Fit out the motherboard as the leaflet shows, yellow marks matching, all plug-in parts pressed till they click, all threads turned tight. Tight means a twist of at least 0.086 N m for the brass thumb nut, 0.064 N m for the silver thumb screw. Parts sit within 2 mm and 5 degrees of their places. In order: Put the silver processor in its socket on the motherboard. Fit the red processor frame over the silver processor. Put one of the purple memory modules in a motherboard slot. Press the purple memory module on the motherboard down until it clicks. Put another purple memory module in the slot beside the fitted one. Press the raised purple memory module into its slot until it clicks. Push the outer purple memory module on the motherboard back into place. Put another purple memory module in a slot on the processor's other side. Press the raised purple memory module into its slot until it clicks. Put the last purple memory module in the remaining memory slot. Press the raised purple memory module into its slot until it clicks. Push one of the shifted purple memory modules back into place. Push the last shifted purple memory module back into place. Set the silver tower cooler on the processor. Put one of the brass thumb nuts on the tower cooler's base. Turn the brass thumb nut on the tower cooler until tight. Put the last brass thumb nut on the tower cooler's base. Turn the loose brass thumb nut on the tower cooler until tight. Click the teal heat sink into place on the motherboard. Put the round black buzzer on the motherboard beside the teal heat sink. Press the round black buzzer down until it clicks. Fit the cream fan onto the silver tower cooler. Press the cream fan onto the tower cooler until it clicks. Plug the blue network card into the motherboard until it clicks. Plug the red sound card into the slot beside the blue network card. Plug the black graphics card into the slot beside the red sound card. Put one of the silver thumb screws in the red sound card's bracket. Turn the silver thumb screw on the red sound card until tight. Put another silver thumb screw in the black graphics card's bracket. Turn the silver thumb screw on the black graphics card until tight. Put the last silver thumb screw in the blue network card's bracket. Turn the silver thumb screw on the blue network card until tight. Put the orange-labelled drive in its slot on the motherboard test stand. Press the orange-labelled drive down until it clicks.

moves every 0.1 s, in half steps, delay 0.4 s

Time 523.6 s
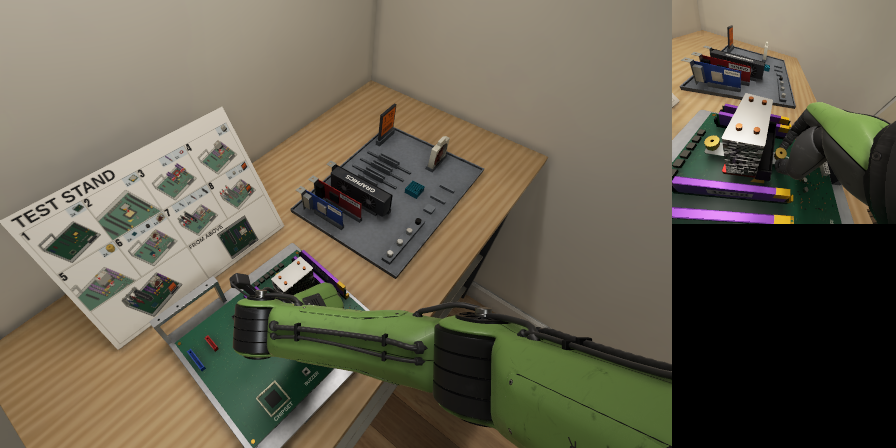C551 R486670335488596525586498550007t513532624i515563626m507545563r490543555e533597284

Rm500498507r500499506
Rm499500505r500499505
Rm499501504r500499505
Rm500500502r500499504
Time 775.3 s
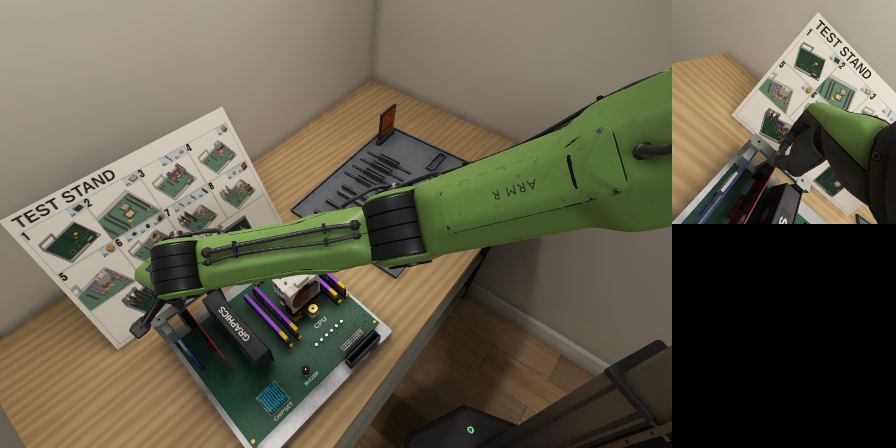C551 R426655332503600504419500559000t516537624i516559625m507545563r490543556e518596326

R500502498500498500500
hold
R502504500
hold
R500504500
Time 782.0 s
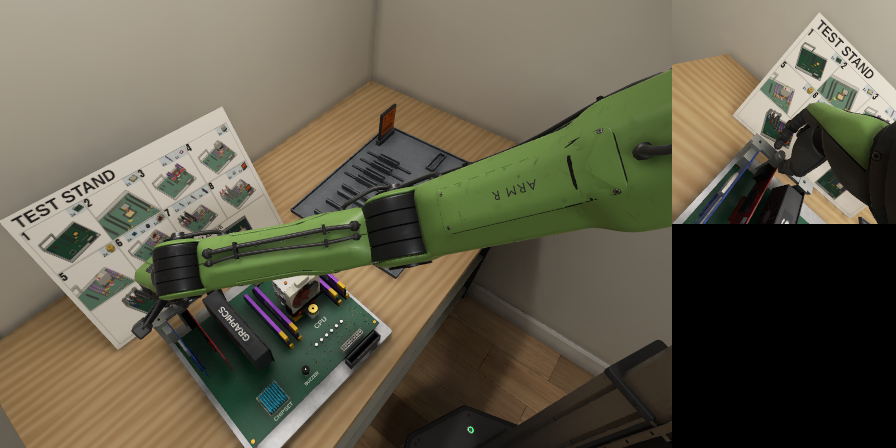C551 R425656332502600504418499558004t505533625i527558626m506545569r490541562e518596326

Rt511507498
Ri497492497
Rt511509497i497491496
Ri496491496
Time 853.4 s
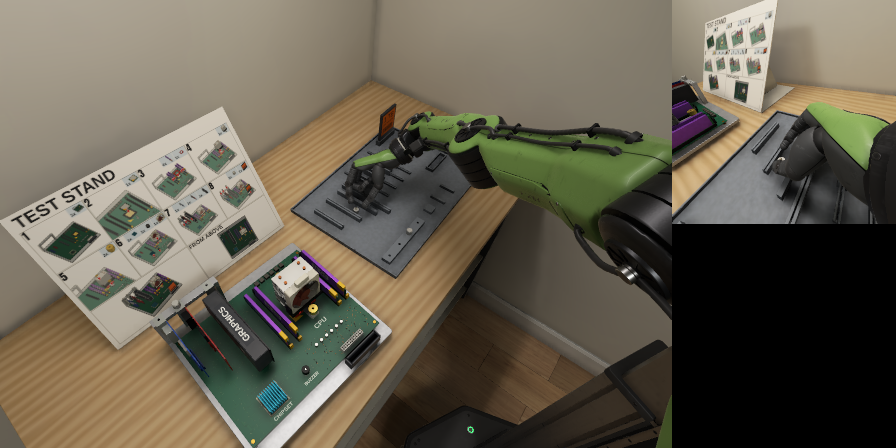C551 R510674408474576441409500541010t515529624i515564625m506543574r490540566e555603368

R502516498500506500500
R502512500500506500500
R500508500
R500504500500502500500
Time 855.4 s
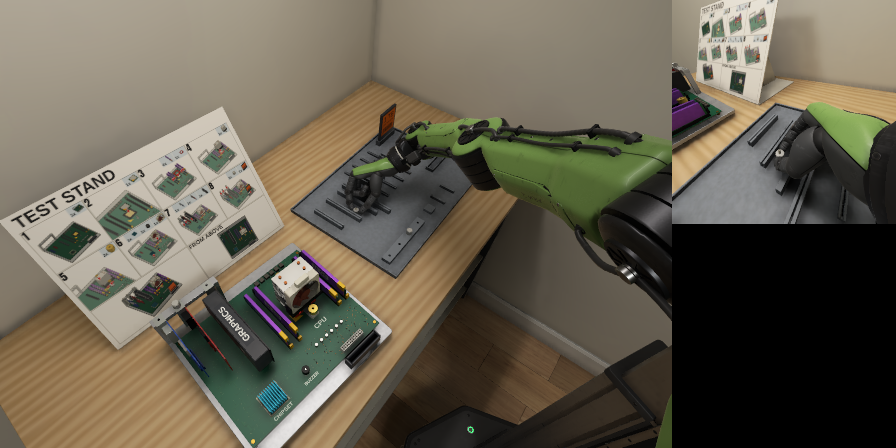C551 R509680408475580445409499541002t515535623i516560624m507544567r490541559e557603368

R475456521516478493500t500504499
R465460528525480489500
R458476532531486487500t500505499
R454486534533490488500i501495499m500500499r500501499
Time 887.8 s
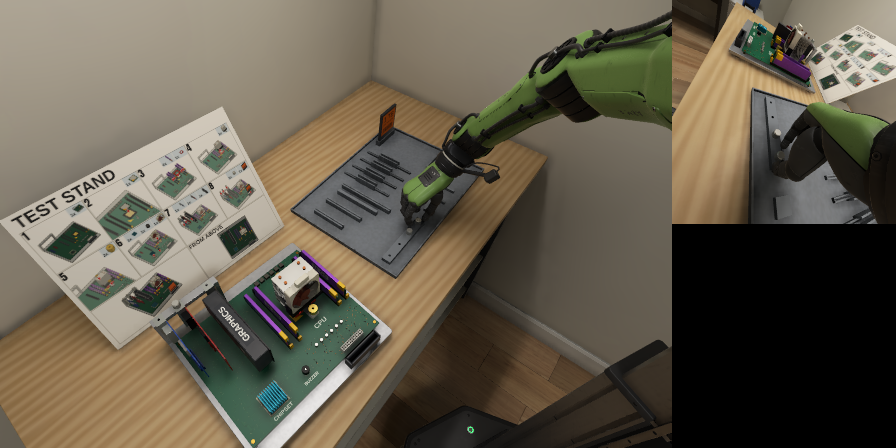C551 R544677397500600500407500463013t516527624i515566625m506544574r490540566e578571369

Rt499505500
Rt499502500
Rt499500500i500494500
Ri501493500
Ri501493499
R504504502502500498500i501491499
Ri501491499
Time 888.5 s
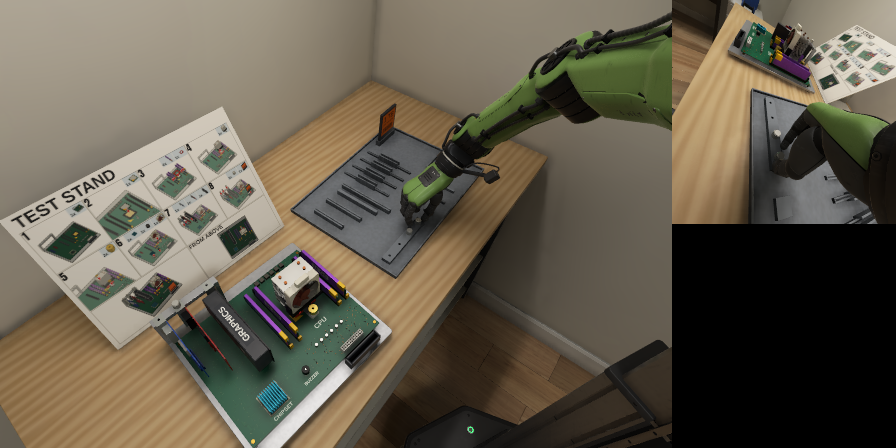C551 R544677397500600500407499463011t515528625i515565626m506544574r490540566e578572369

hold
Ri501492499
Rt501506499i501493498m500500499
Rt501511497i502489496m501500497r500500498
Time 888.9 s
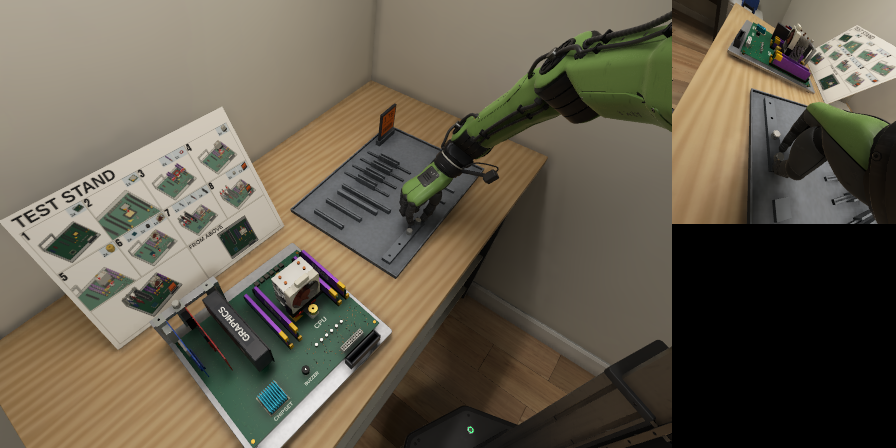C551 R544677397500600500407499462008t515528625i516559626m506544574r490540566e578572369

Rt501515496i502486494r500500497
Ri502487495m500500497
Rm500500497r500500497
Rt502512497m500500497r500500497
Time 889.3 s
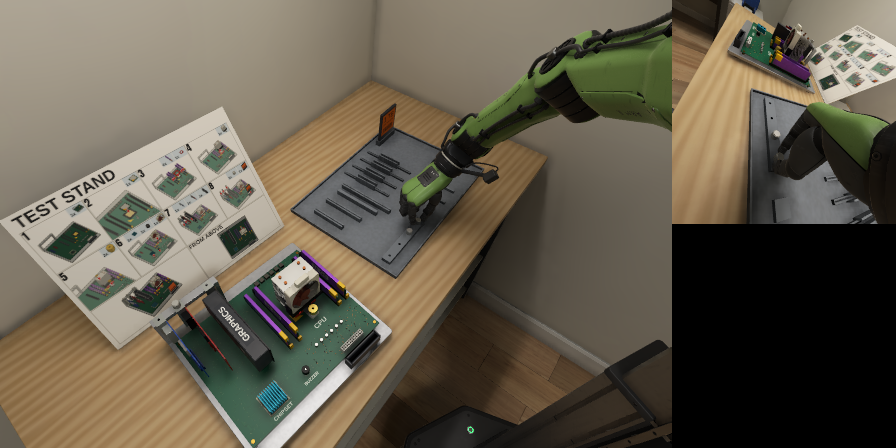C551 R544677397500600500407500462005t515530625i516555626m506544574r490540565e578571369

Rm500500497
Rm500500497r500501497
hold
Rm500500497r500501497
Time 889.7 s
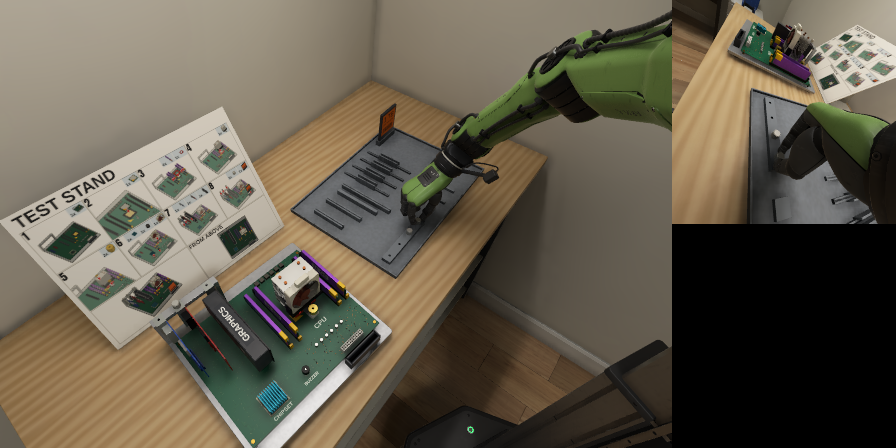C551 R544677397500600500407500463003t514531624i516555626m506544570r490540562e578571369

R504494500e502490500
R504482500m500500497r500501498e502478500
R502472500e502470500
R502476498e500476500
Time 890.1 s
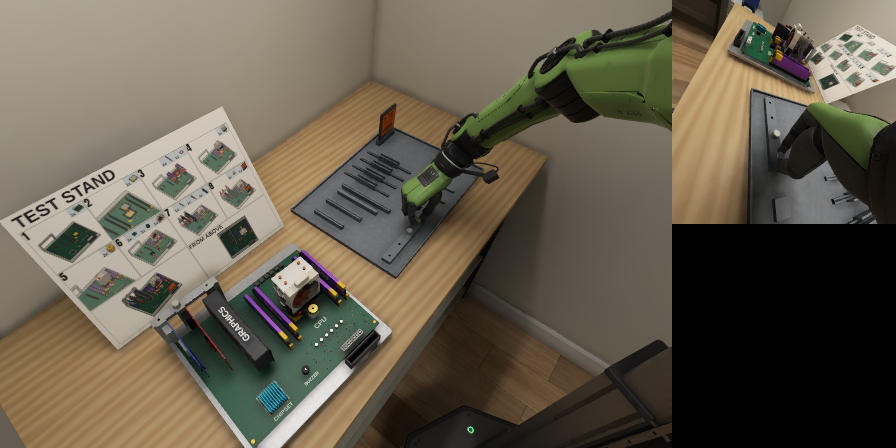C551 R544677397500600500407500463003t514531624i516555626m506544567r490541558e578571369

hold
hold
hold
hold
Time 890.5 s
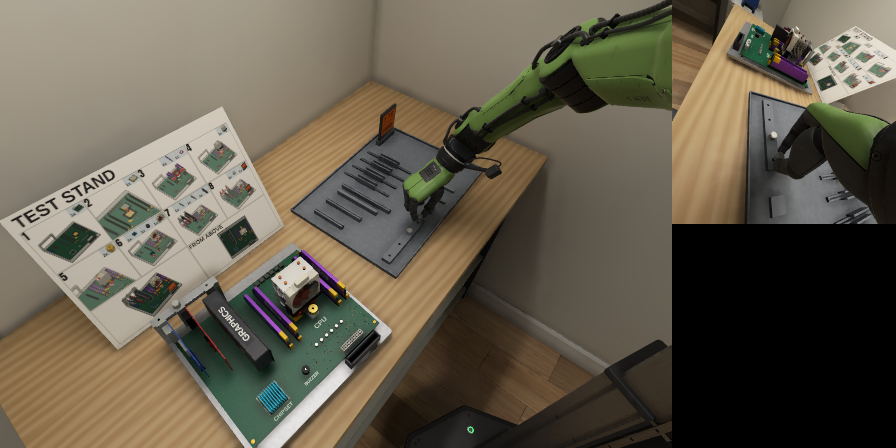C551 R544673397500600500407500463003t514531624i516555626m506544563r490542556e578568369

hold
R469486517506498502500
R440474535510494502500
R424470540512494505500
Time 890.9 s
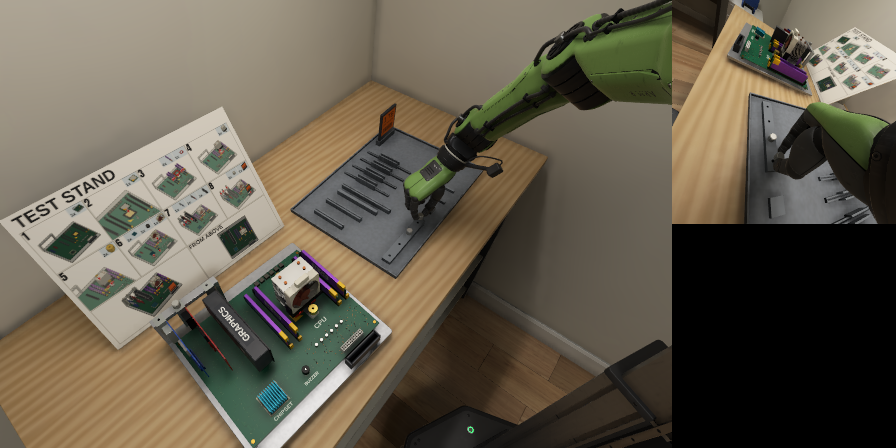C551 R544673397500600500407500463003t514531624i516555626m507544563r490542556e579566369

R422472536512496505500
R420472530512498505500
R421470522510500504500
R419472516508502504500
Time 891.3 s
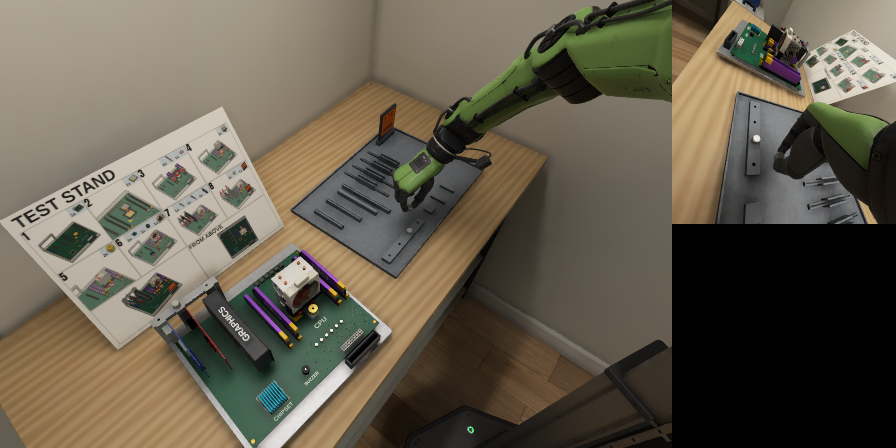C551 R536669402499600505408501460003t514531624i516555626m507544563r490542556e575565371

R415476510508504506500
R412480502508508506500
R412482496506510506500
R413484486504514506500
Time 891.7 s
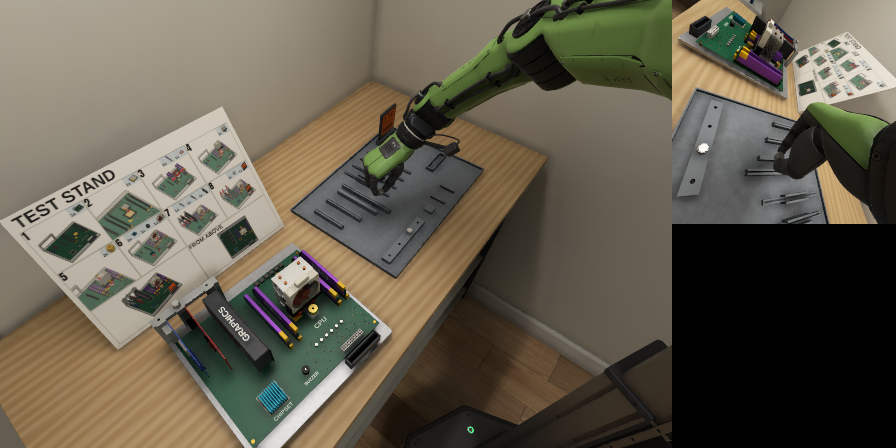C551 R519663408496599512409501459003t514531624i516555626m507544563r490542556e566562373

R415486478502516506500
R415488470500520508500
R420490464498522508500
R420492458496524510500
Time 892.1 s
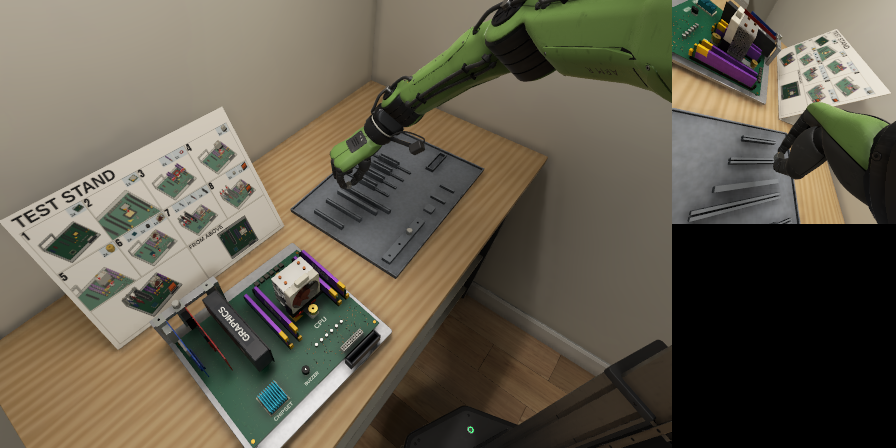C551 R501659408492598517406499465003t514531624i516555626m507544563r490542556e559559374

R424492454496526510500
R428492448493530512500
R431490445491532512500
R437490445491532512500
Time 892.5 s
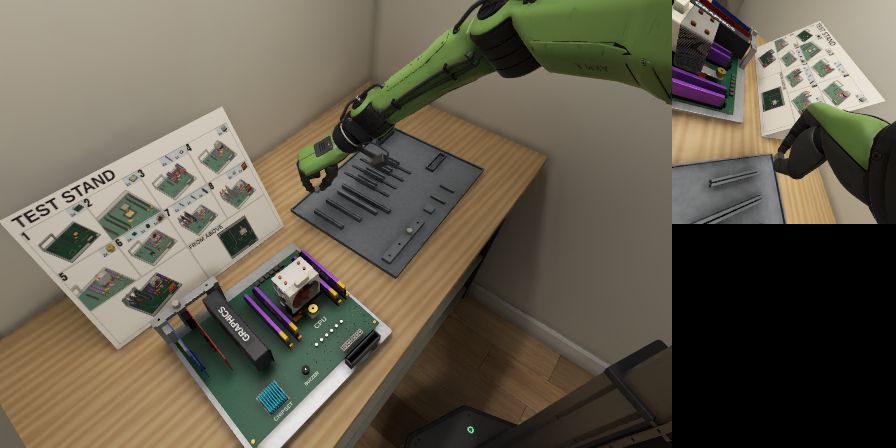C551 R483656401490598517402494480003t514531624i516555626m507544563r490542556e553558374

R440488447491532512500
R444486447491532512500t503513497i502488496m500501499r500501500
R450484450491534512500
R452484452491534512500
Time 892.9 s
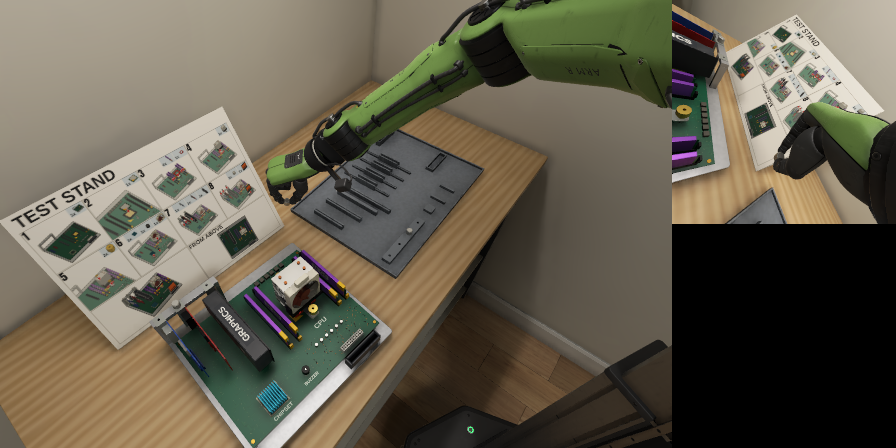C551 R468654390486598515401485502003t514531624i516555626m507544563r490542556e550560372

R456482454492534510500
R460482454492534508500
R462482454492534508500
R462484456492534506500
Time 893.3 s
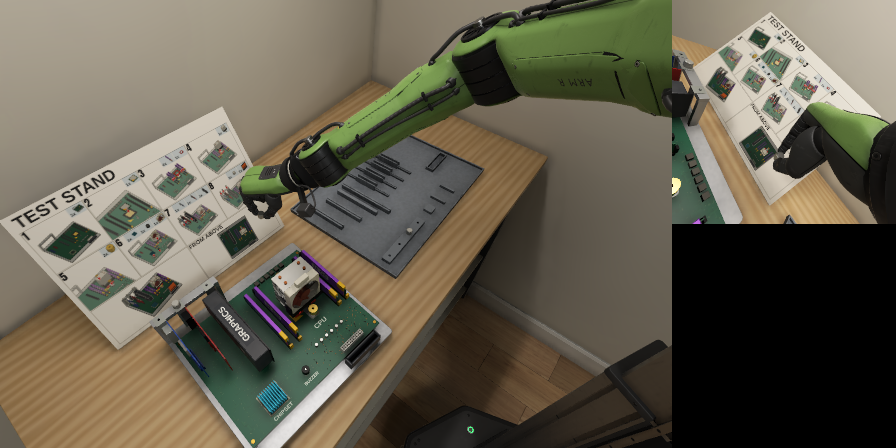C551 R458652381482597513405479524003t515532625i516555626m507545563r490543556e548565369

R464486456492534502500
R466488452492534500500
R468492448490534496500
R469496440488532489500
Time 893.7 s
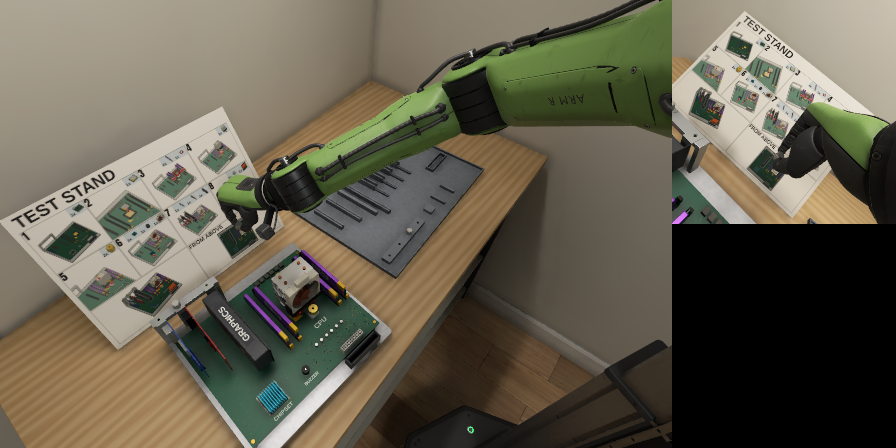C551 R448648370479597511418476552003t515532625i516555626m507545562r490543556e545573363

R469502430489528483500
R472510425487520477500
R476518427487514477500
R484514453491506486500
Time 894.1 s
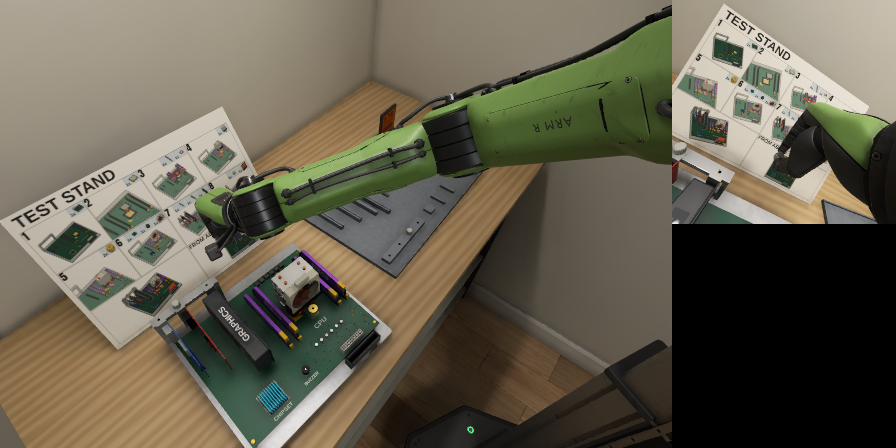C551 R441646359483598509433482572003t515532625i516555626m507545562r490543556e538582353

R495504482
hold
hold
hold
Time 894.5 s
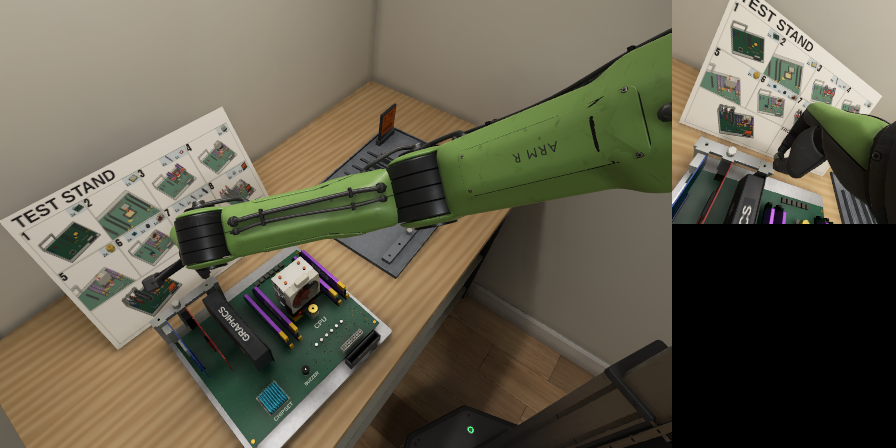C551 R436649344499600501442499582003t515532625i516555626m507545562r490543556e526588336

hold
R500512502498506500500
R502522508496508502500
R502524506
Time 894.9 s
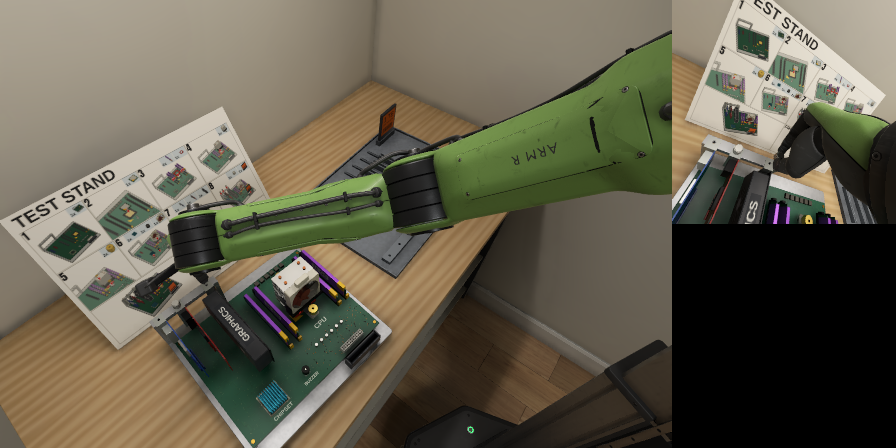C551 R436649343500600500442500582003t515532625i516555626m507545562r490543556e524589333

R502520502498496500500
R500514498500494500500
R500508498
R500502500500498500500
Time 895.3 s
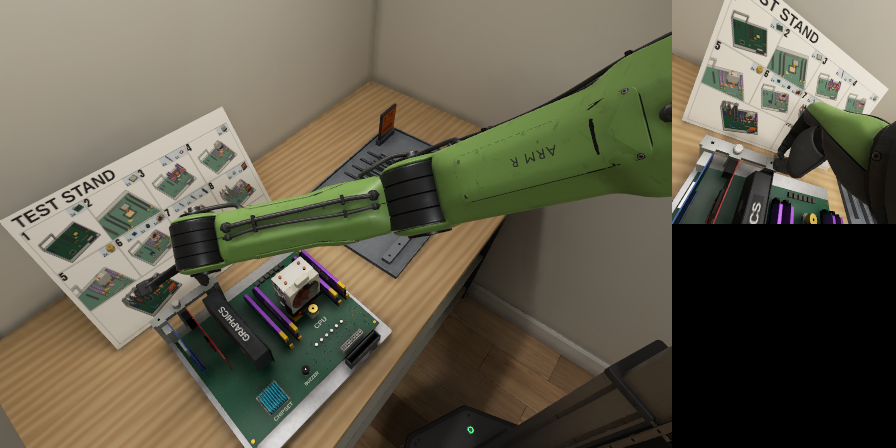C551 R436652344499600499445501584003t515532625i516555626m507545562r490543556e523589333

R500500500
hold
hold
Rt501512496
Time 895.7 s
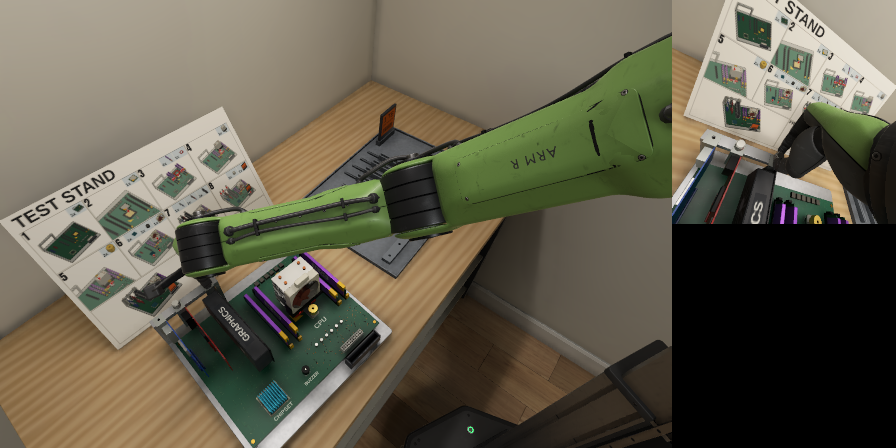C551 R436654344499600498443501582003t515532625i516555626m507545562r490543556e523589332

R502500498
hold
R502504500500498500500
R500504500
R500504500500498500500
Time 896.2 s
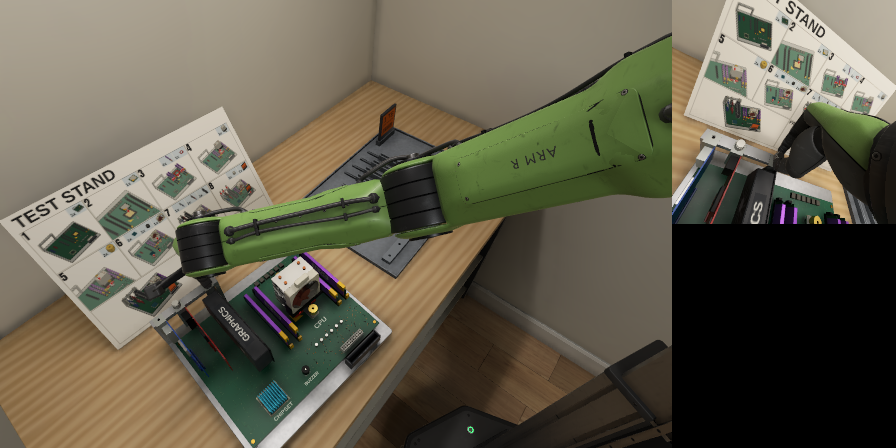C551 R436654344499600498442501582003t515532625i516555626m507545562r490543556e524589332

R500504500500498500500
R500506500
hold
R500500500
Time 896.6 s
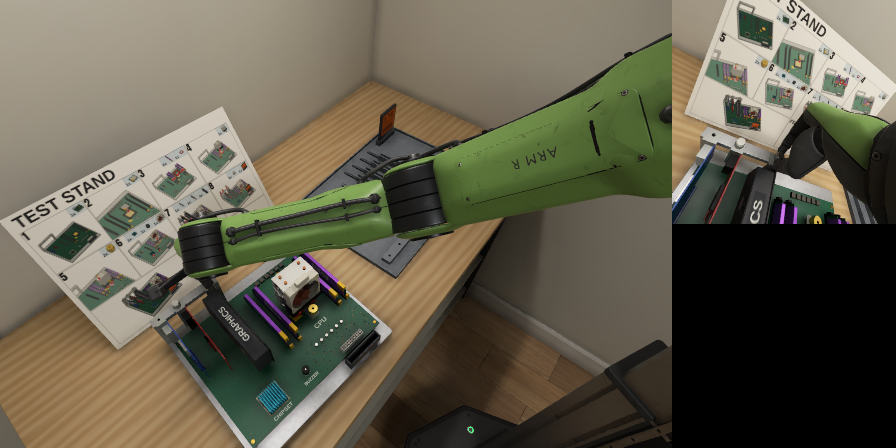C551 R436655344499600498442501581003t515532624i516555626m507545562r490543556e524589332

hold
hold
R500502496502492500500t501506498i501494498
R498504492504486498500t500501500i500501500
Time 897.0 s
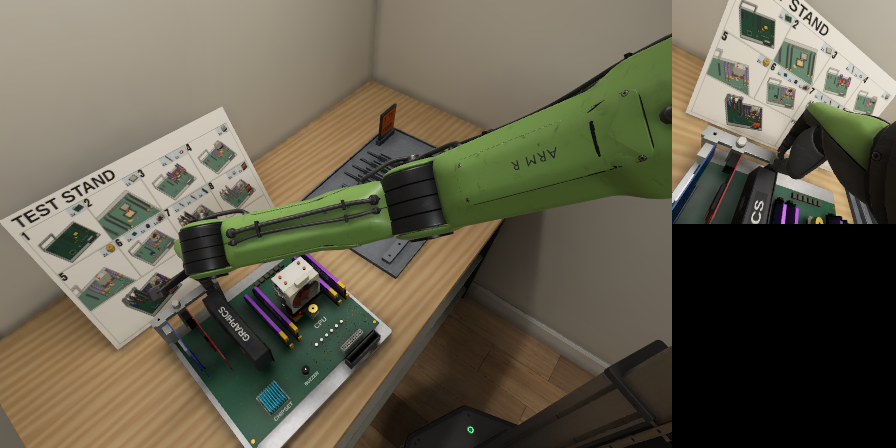C551 R436656344499600498441501581004t515531624i516555626m507545562r490543556e524590332

R498504494502488498500t500498500i500501500
Rt500497500i500502500
R500502498t500495500i500502499
Rt500495500i499509499m500500502r500499502
Rt500499500i499509499m500497504r500498506
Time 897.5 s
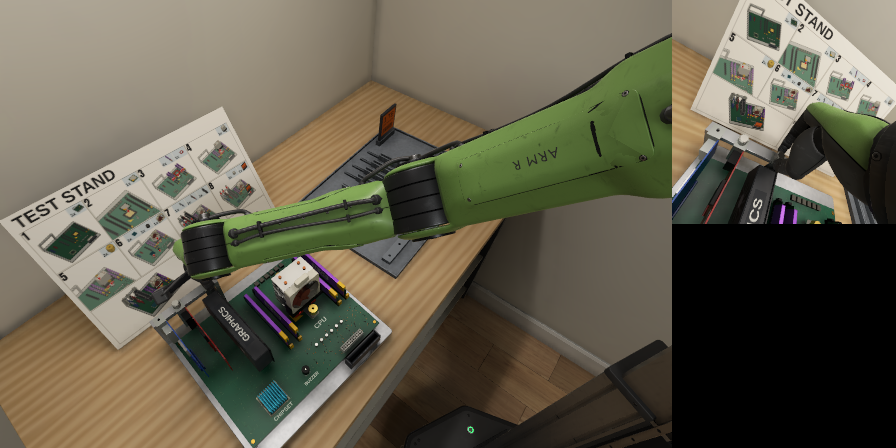C551 R436656343500600500436500577005t515531624i516557626m507545562r490543556e524590332

Rt500507500i500496500m500498512r500497510
Rt500507500i500496500
Rt501506500i501494500
Rt501505500i501494500
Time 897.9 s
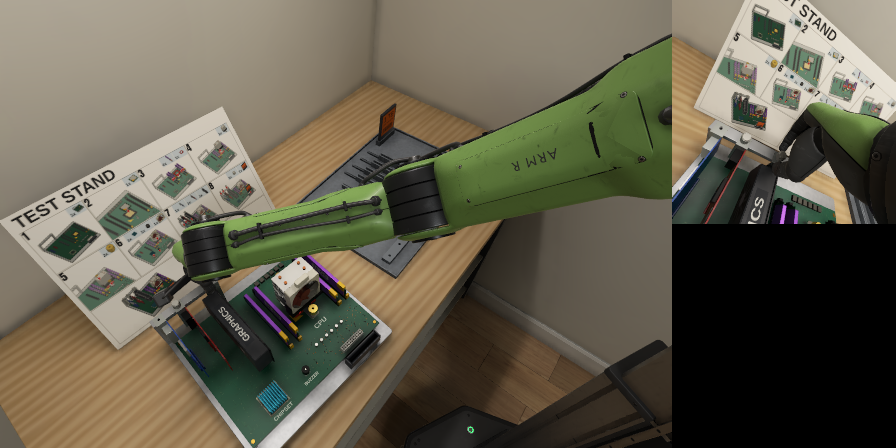C551 R436656343500600500435500576013t514526624i515563625m507545564r490543557e524590332

Rt501500500
Rt500501499i500498499
Rt501506498i501494497m500500499r500500499
Rt501511497i502490496m500500497r500500497
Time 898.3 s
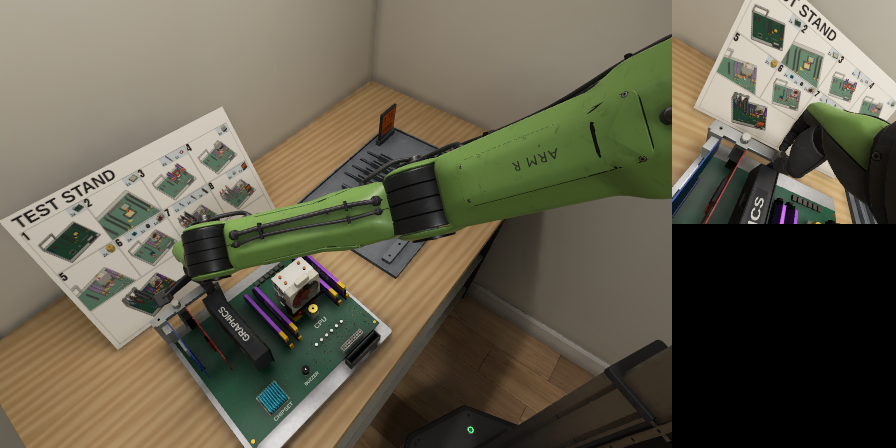C551 R436656343500600500435500576004t515532624i516560626m507543575r490540566e524590332

Rt501513496i502489496
Rm500500497r500500497
Rm500500497r500500497
Rt501511497m500500497r500500497
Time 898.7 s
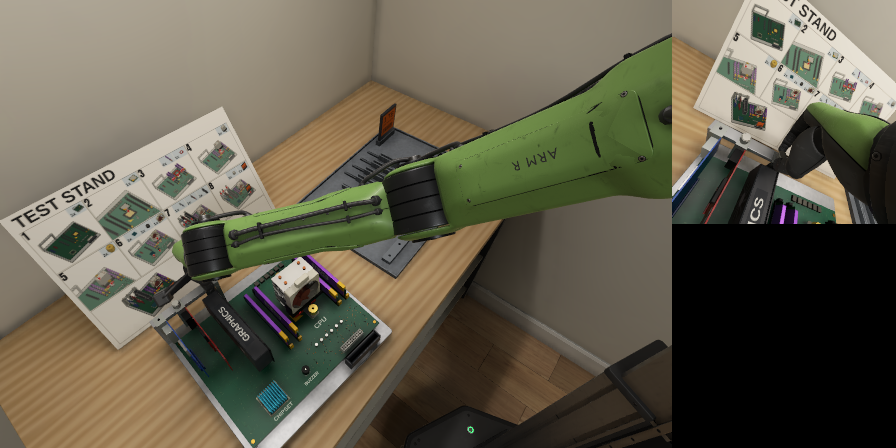C551 R436656343500600500435500576003t515533624i516557625m507543574r490540566e524590332

Rm500500497r500500497
hold
Rm500500497r500501497
hold
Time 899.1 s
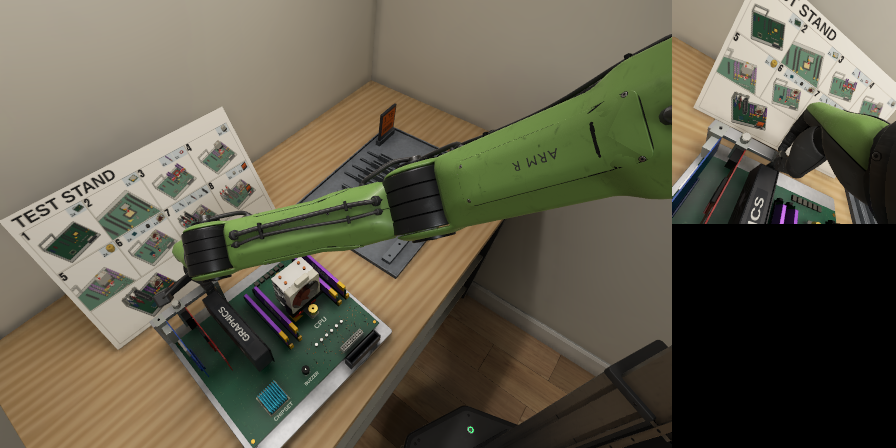C551 R436657343500600500435500576002t515534624i516557625m507543570r490540561e524590332

Rm500500497r500501498
hold
Rm500501498r500501499
hold
